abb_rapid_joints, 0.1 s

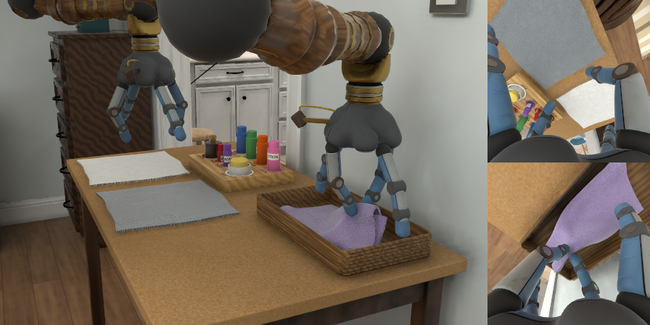R joints 47 53 -89 83 53 -87 37, 707 -250 82, 0 1 -100, 100 1 0, 4, tips 0 -11 180, 116 0 177, 0 13 179, -115 0 177. L joints 68 60 -114 127 52 -91 76, 467 214 143, 0 0 -100, -98 -19 0, 95, tips 0 57 179, 146 0 157, 0 -57 179, -144 0 159. Torso joints 507. Base. Camera 162 -975 408, 40 88 -27, 91 -41 0
T_ROB_R: MoveAbsJ [46.8,52.8,-88.8,83.1,53.1,-86.5,36.6], vmax, fine, tool0;
T_ROB_R: g_MoveTo 3.6;
T_ROB_R: Set_thumb [0.0,-10.5,180.3];
T_ROB_R: Set_index [116.0,0.3,177.4];
T_ROB_R: Set_middle [0.3,12.7,179.5];
T_ROB_R: Set_ring [-115.0,0.1,176.7];
T_ROB_L: MoveAbsJ [67.5,59.6,-113.9,126.6,52.0,-91.2,76.0], vmax, fine, tool0;
T_ROB_L: g_MoveTo 94.6;
T_ROB_L: Set_thumb [0.0,57.0,179.3];
T_ROB_L: Set_index [146.1,-0.2,157.4];
T_ROB_L: Set_middle [0.3,-57.3,178.8];
T_ROB_L: Set_ring [-144.1,-0.1,159.4];
Set_torso [507.0];
Set_base [0.0,0.0,0.0];

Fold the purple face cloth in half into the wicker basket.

T_ROB_R: MoveAbsJ [46.5,52.8,-88.7,82.7,53.1,-86.3,36.4], vmax, fine, tool0;
T_ROB_R: g_MoveTo 0.0;
T_ROB_R: Set_thumb [0.0,7.2,169.7];
T_ROB_R: Set_index [116.3,0.3,176.8];
T_ROB_R: Set_middle [0.4,-10.6,164.8];
T_ROB_R: Set_ring [-115.1,0.1,176.6];
T_ROB_L: g_MoveTo 94.8;
T_ROB_L: Set_thumb [0.0,56.3,179.2];
T_ROB_L: Set_middle [0.3,-56.8,178.7];
T_ROB_L: Set_ring [-146.6,0.0,156.9];
Set_base [0.0,-0.1,0.0];
